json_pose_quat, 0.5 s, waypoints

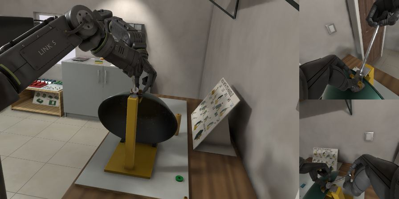R 524 -15 403, 0 72 -70, 100 -1 -1, 0, tips 15 30 90, 16 46 92, 5 37 56, -8 35 50, -18 34 45. L 536 102 312, -16 -39 -91, -93 38 0, 5, tips 13 -26 104, 13 -52 105, 5 -36 61, -8 -33 55, -18 -33 49. Base. Camera 661 -631 538, -12 94 -33, 99 15 8
{"right": {"position": [0.524, -0.015, 0.403], "rotation": [0.278, -0.657, -0.645, -0.274], "gripper": 0.000, "thumb": [0.015, 0.030, 0.090], "index": [0.016, 0.046, 0.092], "middle": [0.005, 0.037, 0.056], "ring": [-0.008, 0.035, 0.050], "little": [-0.018, 0.034, 0.045]}, "left": {"position": [0.536, 0.102, 0.312], "rotation": [0.179, 0.544, -0.811, 0.121], "gripper": 0.005, "thumb": [0.013, -0.026, 0.104], "index": [0.013, -0.052, 0.105], "middle": [0.005, -0.036, 0.061], "ring": [-0.008, -0.033, 0.055], "little": [-0.018, -0.033, 0.049]}, "base": [0.000, 0.000, 0.000]}

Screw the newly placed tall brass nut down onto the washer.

{"right": {"thumb": [0.015, 0.033, 0.088], "index": [0.016, 0.043, 0.091]}, "left": {"position": [0.536, 0.102, 0.313], "rotation": [0.166, 0.624, -0.751, 0.139], "gripper": 0.006, "thumb": [0.012, -0.026, 0.105], "middle": [0.005, -0.037, 0.062], "little": [-0.017, -0.033, 0.049]}}
